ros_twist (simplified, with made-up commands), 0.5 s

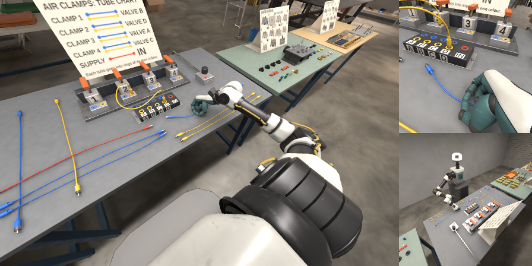R 478 -337 -2, -2 51 -86, 100 3 -1, 0, tips 18 38 107, 19 50 108, 7 45 63, -10 43 56, -22 42 51. Base. Camera 101 -51 504, 43 -38 -82, -59 -80 6

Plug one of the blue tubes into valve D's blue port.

twist: {linear: {x: -0.041, y: 0.003, z: 0.004}, angular: {x: 0.00, y: -0.01, z: 0.15}}
gripper: {position: 0.000}
thumb: {thumb_x: 0.000, thumb_y: 0.000, thumb_z: 0.000}
index: {index_x: 0.000, index_y: 0.000, index_z: 0.000}
middle: {middle_x: 0.000, middle_y: 0.000, middle_z: 0.000}
ring: {ring_x: 0.000, ring_y: 0.000, ring_z: 0.000}
little: {little_x: 0.000, little_y: 0.000, little_z: 0.000}
cmd_vel: {linear: {x: 0.000, y: 0.000}, angular: {z: 0.000}}
